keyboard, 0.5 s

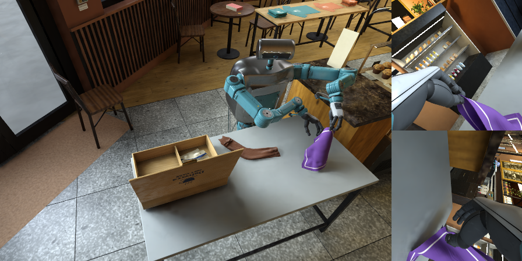R 720 1053 1020, -3 53 -85, 100 0 -3, 36, tips 15 21 124, 21 72 125, 4 72 125. L 713 878 889, -2 94 -34, 6 34 94, 0, tips 13 -40 125, 23 -48 125, 3 -50 125. Base. Camera 1162, -1 70 71, 100 2 0

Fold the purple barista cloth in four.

R> f19 s29
